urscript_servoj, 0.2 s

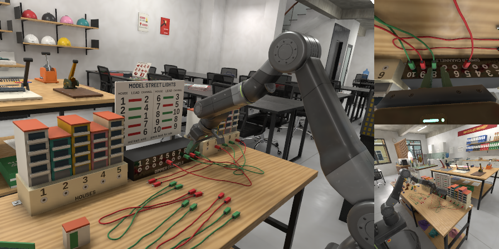R joints 4 45 72 7 33 -15, 731 -98 81, 50 3 -87, -9 100 -2, 20. Torso joints 323. Base. Camera 49 663 466, 66 -71 -26, -71 -70 8
servoj([0.0713, 0.7898, 1.2573, 0.1246, 0.5747, -0.2547])
rq_move(209)
set_torso([0.323])
set_base([0.000, 0.000, 0.0000])

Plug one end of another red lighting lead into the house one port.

servoj([0.0503, 0.7412, 1.2464, 0.2764, 0.6698, -0.6898])
